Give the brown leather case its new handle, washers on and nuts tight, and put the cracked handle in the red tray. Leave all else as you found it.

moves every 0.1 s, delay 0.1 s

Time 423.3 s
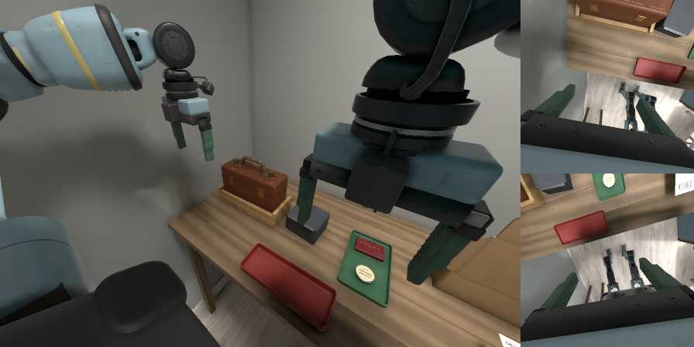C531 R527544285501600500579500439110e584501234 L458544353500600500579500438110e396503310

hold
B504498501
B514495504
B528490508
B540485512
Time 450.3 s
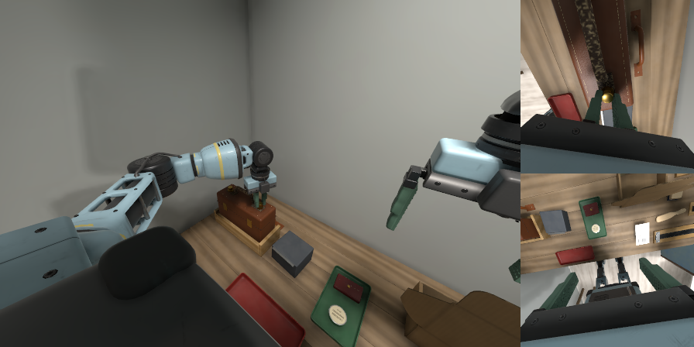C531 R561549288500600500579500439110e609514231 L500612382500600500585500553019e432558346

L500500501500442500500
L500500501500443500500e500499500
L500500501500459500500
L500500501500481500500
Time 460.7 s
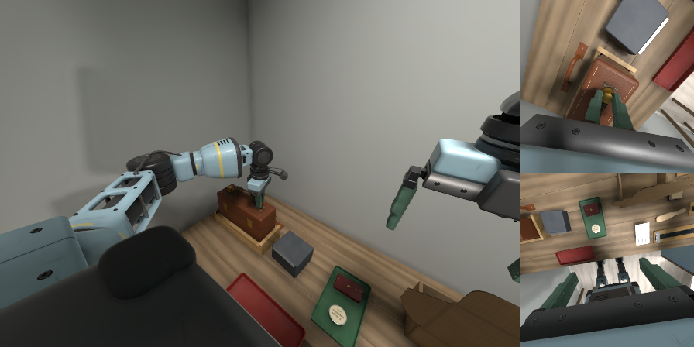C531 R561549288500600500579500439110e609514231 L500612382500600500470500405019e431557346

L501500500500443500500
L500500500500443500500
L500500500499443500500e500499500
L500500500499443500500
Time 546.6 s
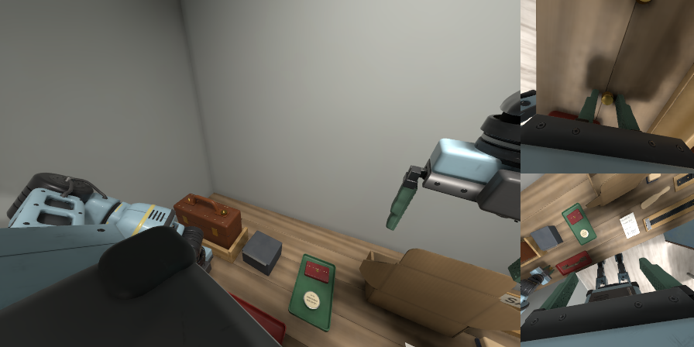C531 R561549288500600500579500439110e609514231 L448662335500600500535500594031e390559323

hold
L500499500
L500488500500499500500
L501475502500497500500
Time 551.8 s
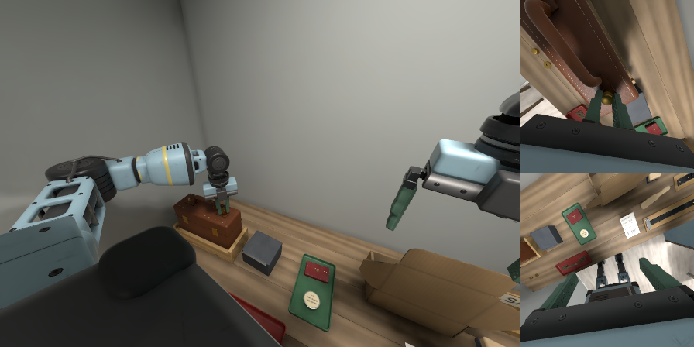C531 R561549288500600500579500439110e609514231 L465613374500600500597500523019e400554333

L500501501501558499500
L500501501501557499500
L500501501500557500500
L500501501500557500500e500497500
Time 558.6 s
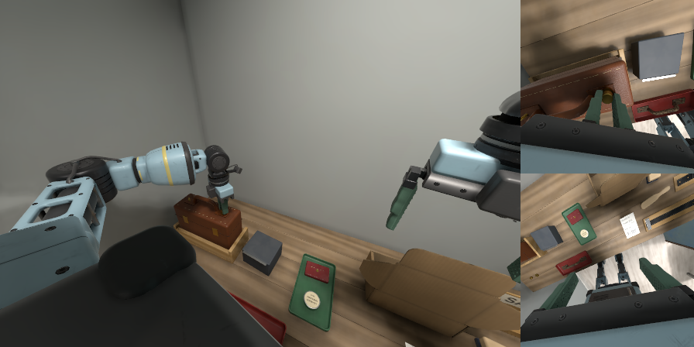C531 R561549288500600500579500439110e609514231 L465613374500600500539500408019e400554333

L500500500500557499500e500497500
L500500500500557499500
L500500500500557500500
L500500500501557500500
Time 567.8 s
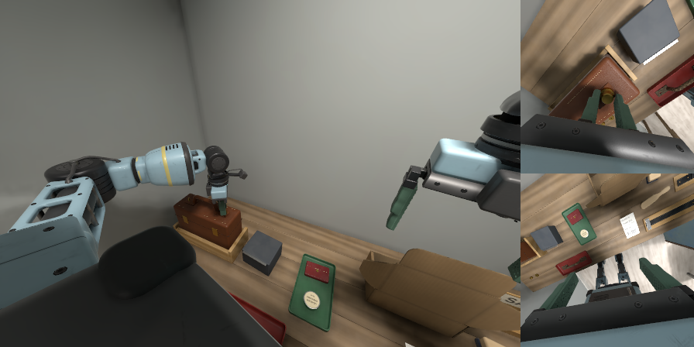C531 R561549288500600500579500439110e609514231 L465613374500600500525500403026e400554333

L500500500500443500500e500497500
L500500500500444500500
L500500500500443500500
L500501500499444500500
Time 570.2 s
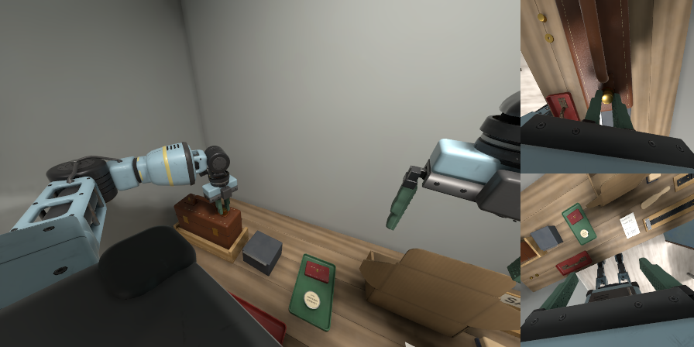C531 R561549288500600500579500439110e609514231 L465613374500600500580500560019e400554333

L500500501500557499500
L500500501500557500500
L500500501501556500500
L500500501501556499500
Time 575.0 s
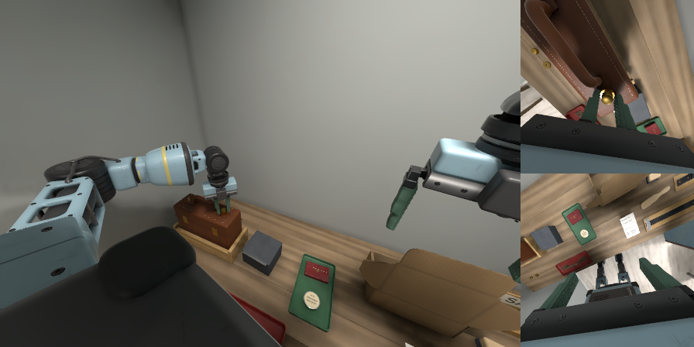C531 R561549288500600500579500439110e609514231 L465613374500600500594500533026e400554333

L500500500500509500500
L500500501500519500500
L500500501500535500500
L500500501500549500500
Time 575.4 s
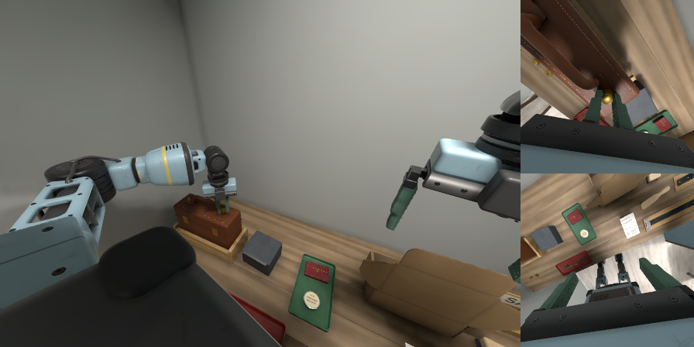C531 R561549288500600500579500439110e609514231 L465613374500600500600500504019e400554333

L500500501500556500500
L500500501501557500500e500497500
L500500501501556500500
L500500501500556500500
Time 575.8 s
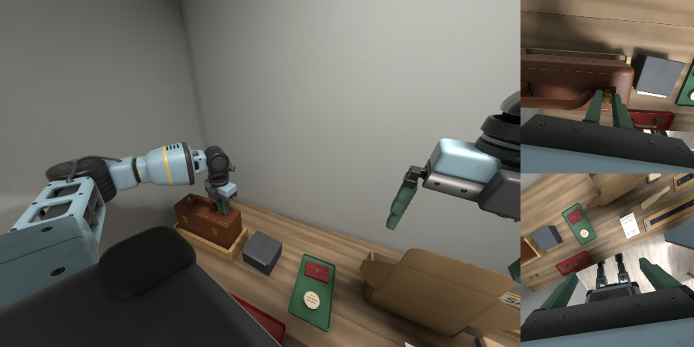C531 R561549288500600500579500439110e609514231 L465613374500600500569500428019e400554333

L500500501500557500500
L500500501501557500500
L500500501501556500500
L500500501500557499500
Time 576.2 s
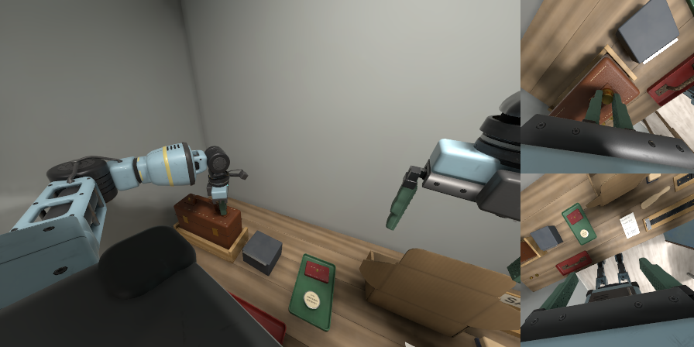C531 R561549288500600500579500439110e609514231 L465613374500600500502500400019e400554333

L500500501500557499500
L500500501501557500500e498497499
L500500501501557500500
L500500501501557500500
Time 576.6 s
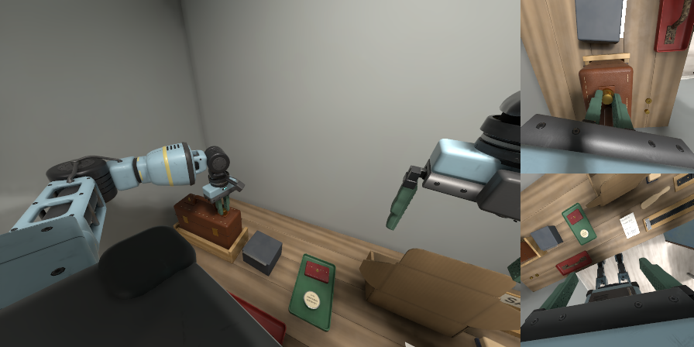C531 R561549288500600500579500439110e609514231 L465613374500600500419499441019e400554333

L500500501501557499500
L500500501500556499500
L500500501500557500500
L500500500500558500500
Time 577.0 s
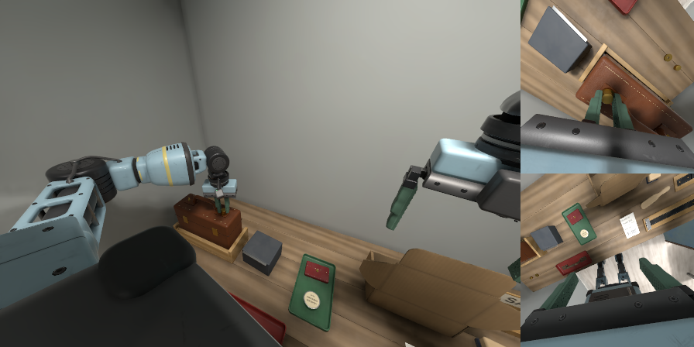C531 R561549288500600500579500439110e609514231 L465613374500600500401500511019e400554333

L500500499500552500500e498497499
L499500499500532500500
hold
hold
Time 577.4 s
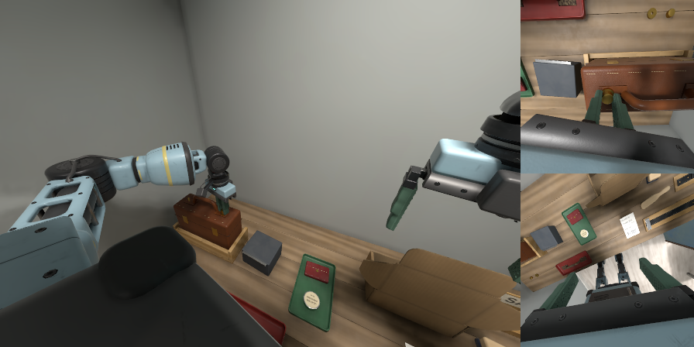C531 R561549288500600500579500439110e609514231 L465613374500600500424500565019e400553333

hold
L500500501500505500500
L500500501500509500500
L500500500500510500500
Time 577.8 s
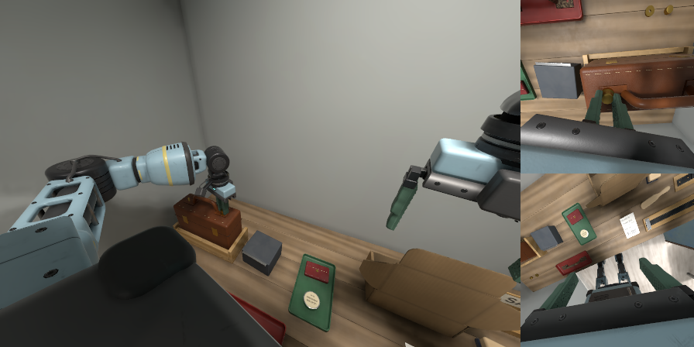C531 R561549288500600500579500439110e609514231 L465613374500600500427500569019e400554333

L500500500500510500500
L499500500500507500500
hold
hold
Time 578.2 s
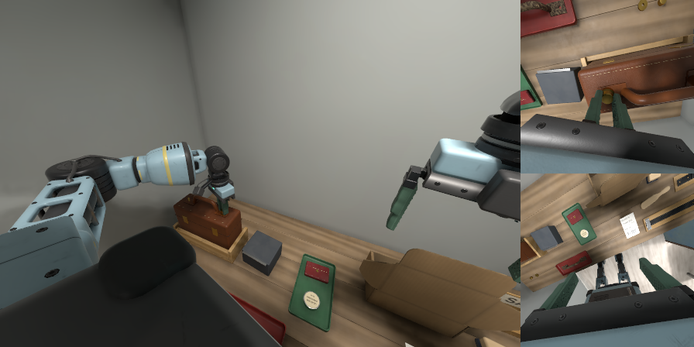C531 R561549288500600500579500439110e609514231 L465613374500600500435500576019e400554333

L500500500500501500510
L500500500500501500507
hold
hold
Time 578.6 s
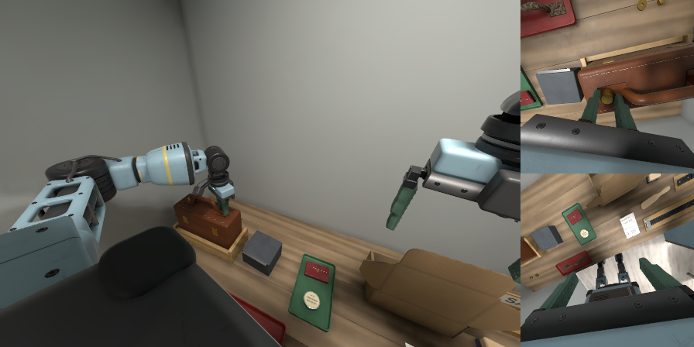C531 R561549288500600500579500439110e609514231 L465613374500600500436500577026e400554333

L500498500
L500488500
L499475500
L497462499
L493456496500499500500
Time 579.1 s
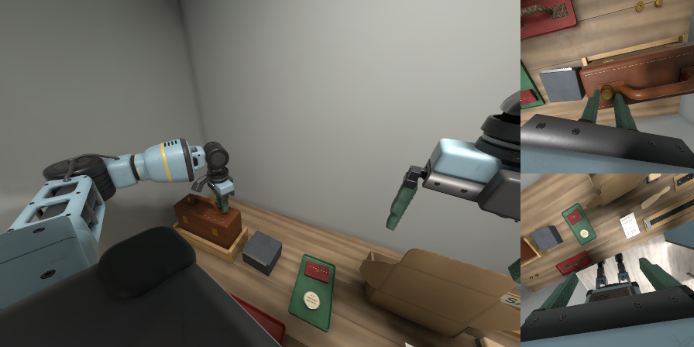C531 R561549288500600500579500439110e609514231 L465608374500600500436500577026e400553332

L483464492500497500500
L473480487500494500500
L465503484500485500500
L460523481499475500500
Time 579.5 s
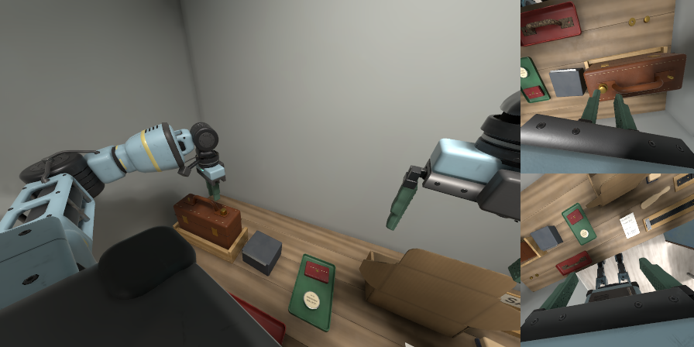C531 R561549288500600500579500439110e609514231 L456593370500600501430500572026e391550325

L460537481499471500500
L463542482500470500500
L466545483500470500500e479499471
L467547484500470500500
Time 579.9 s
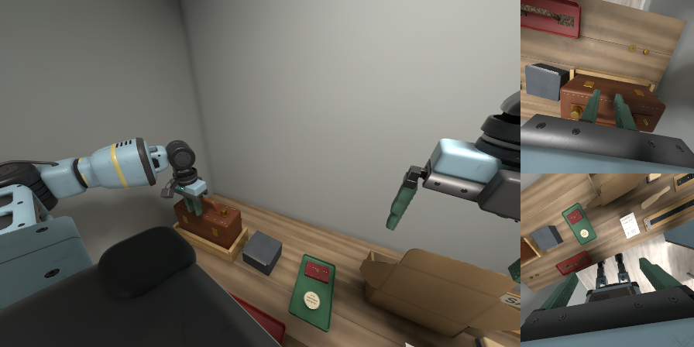C531 R561549288500600500579500439110e609514231 L439610361500600500406500535026e379548311

L468548485500470500500
L469548485500471500500
L471549486500477500500
L473548487500485500500
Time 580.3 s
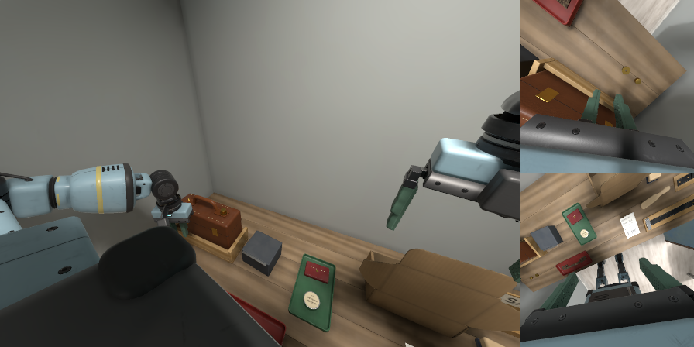C531 R561549288500600500579500439110e609514231 L427628356500600500400500496026e376547305

L476543489500493501500
L481536491e500505501
L488527494e501504503
L493518497e502502504
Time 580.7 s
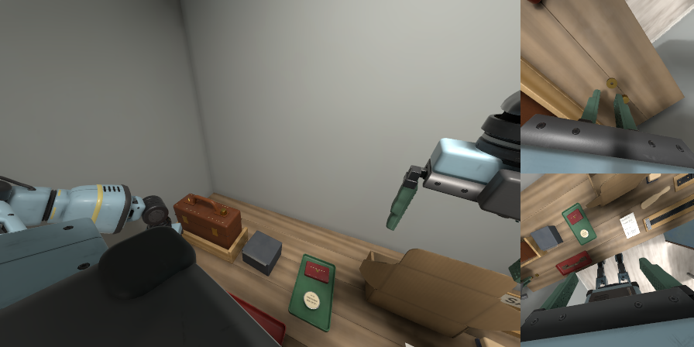C531 R561549288500600500579500439110e609514231 L417649350500600500402500482026e376548305

L496509497500500500500
L499502499
hold
hold
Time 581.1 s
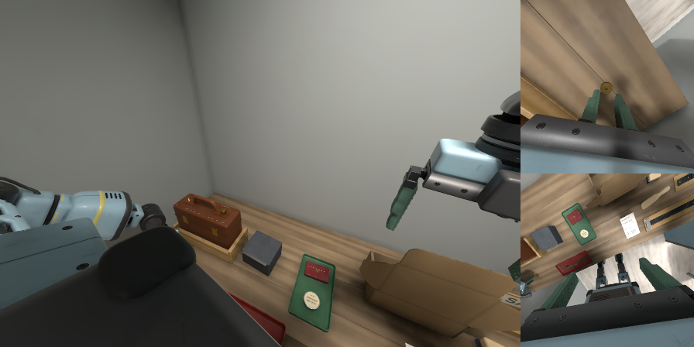C531 R561549288500600500579500439110e609514231 L415652350500600500402500482026e376548305

L501509501500500500510
L501517501
L501519500
L501518500
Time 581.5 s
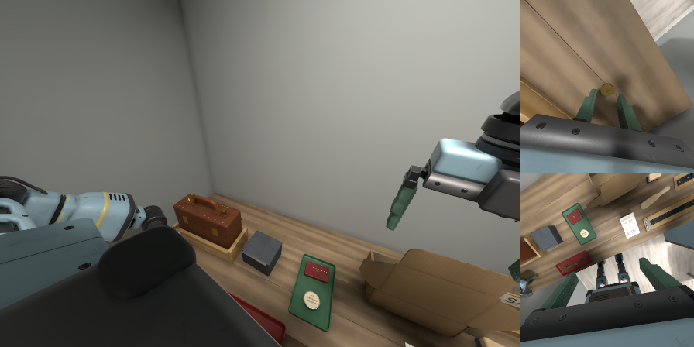C531 R561549288500600500579500439110e609514231 L416657350500600500402500482036e378550309

L500514499
L500510499
L500505500
hold
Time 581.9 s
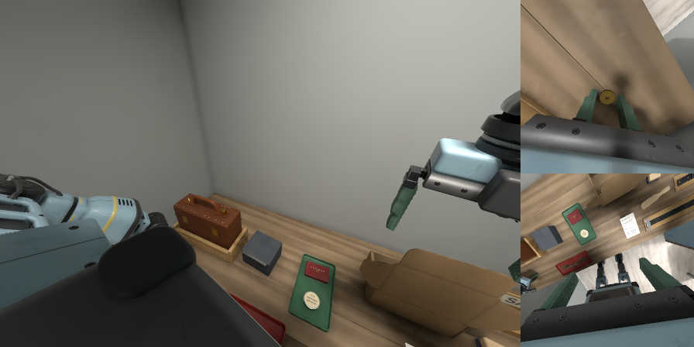C531 R561549288500600500579500439110e609514231 L416662350500600500402500482036e380551311

hold
L500501500500500500464
hold
hold
hold
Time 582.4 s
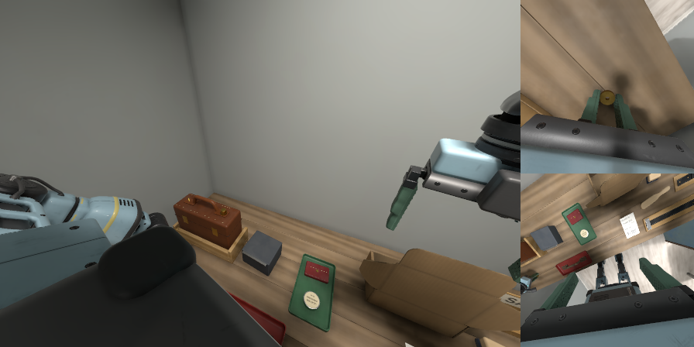C531 R561549288500600500579500439110e609514231 L416662350500600500402500482024e380551312

L500495501500499500500
L500484501500496500500
L501469503500491500500
L503455508500484500500
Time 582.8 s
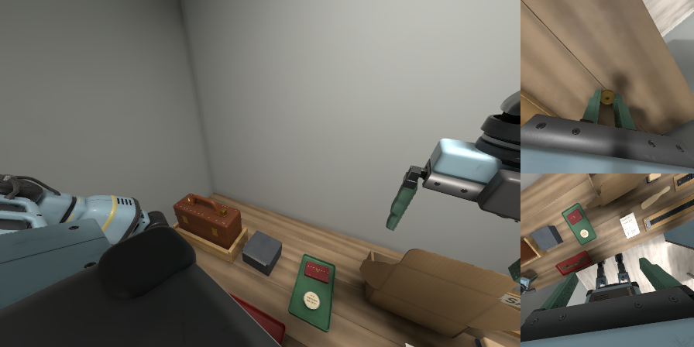C531 R561549288500600500579500439110e609514231 L416659350500600500402500479023e378550310

L505448513500479500500e488494479
L506446518500477500500
L507446523499476500500
L507448526499477500500
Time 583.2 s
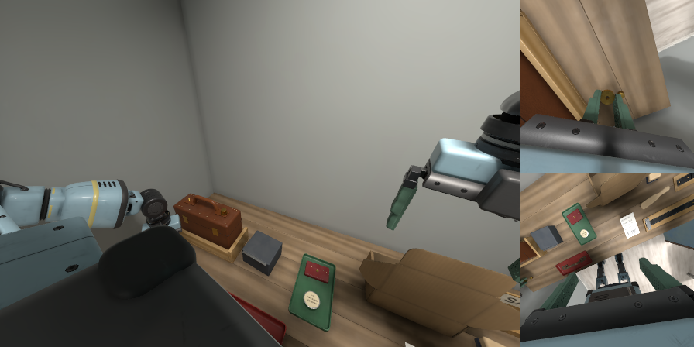C531 R561549288500600500579500439110e609514231 L418638355500600501412501452023e374547302

L509449529500477500500
L510451532500476500500
L511454535500476500500
L512457538500477500500
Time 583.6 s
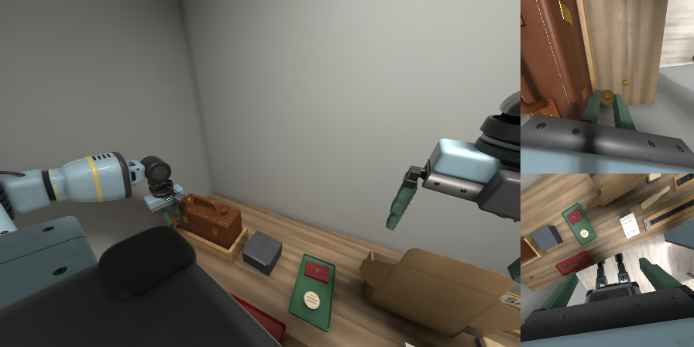C531 R561549288500600500579500439110e609514231 L421615368500600500434500425023e376547306

L512463539500478500500
L512474540500480500500
L511491535500483501500
L508511526500485501500
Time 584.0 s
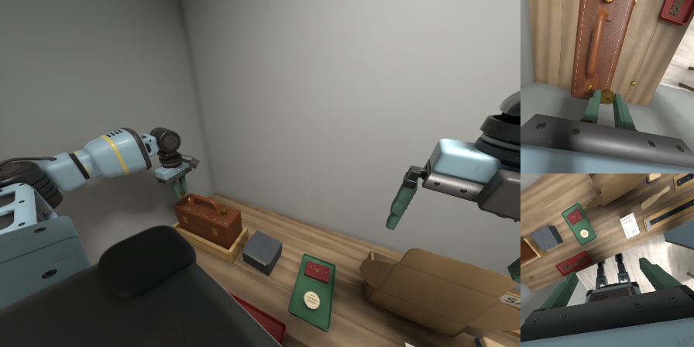C531 R561549288500600500579500439110e609514231 L427599386501600500466500406023e388550322

L504522516501488500500
L501521507501491500500
L500514501501494500500
L500506500
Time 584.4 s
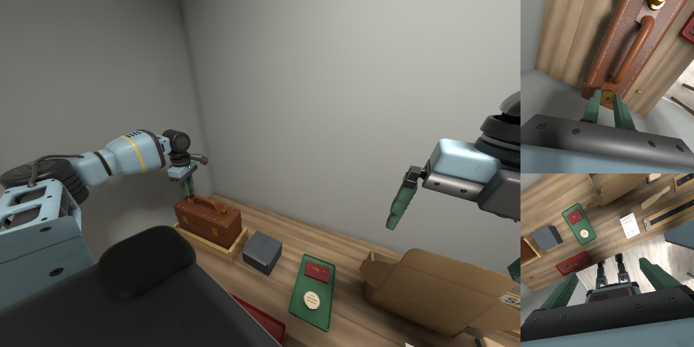C531 R561549288500600500579500439110e609514231 L428607392500600500482500402023e391551325

hold
hold
L494503501
L490505501
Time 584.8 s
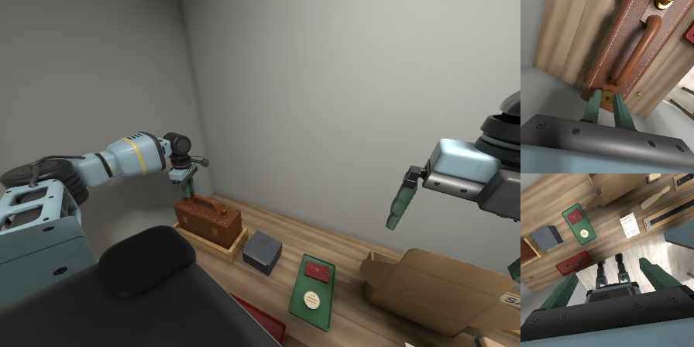C531 R561549288500600500579500439110e609514231 L428607392500600500483500401023e391551325

L492508501
L497509500
L500506500
hold
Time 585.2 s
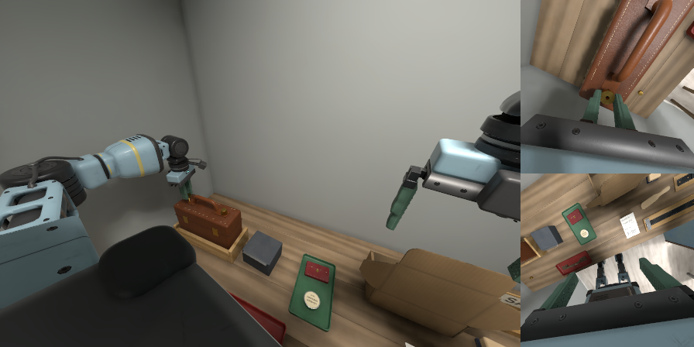C531 R561549288500600500579500439110e609514231 L425611392500600500483500401023e390551324

hold
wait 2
L501501500
L501503500
L501505500
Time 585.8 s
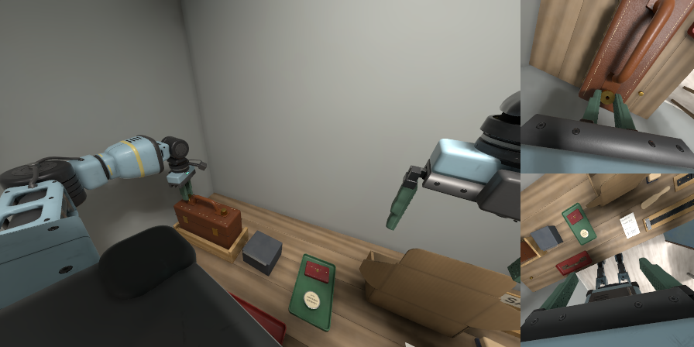C531 R561549288500600500579500439110e609514231 L426611393500600500483500401023e390551324

L500506500
L500506500
L500506500
L500505500
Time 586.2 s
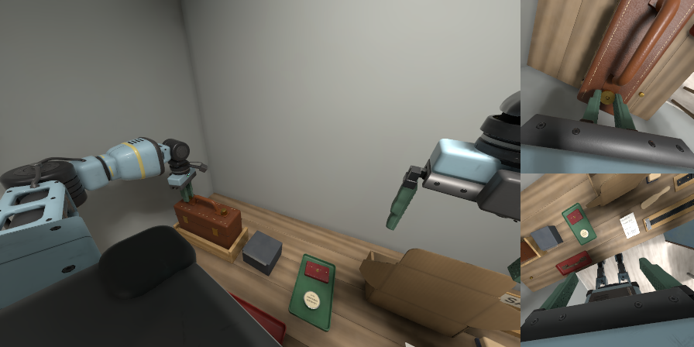C531 R561549288500600500579500439110e609514231 L426614392500600500483500401023e390552324

L500505500
L500505500
L500503500
hold
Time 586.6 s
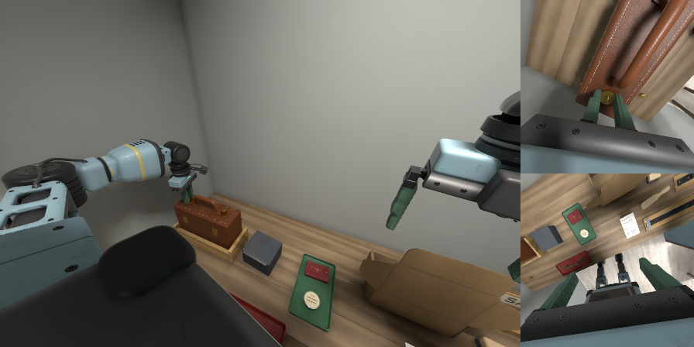C531 R561549288500600500579500439110e609514231 L426616393500600500483500401023e390552324

hold
L500501500499500500510
L500501500500500500509
hold
L499501500500500500500
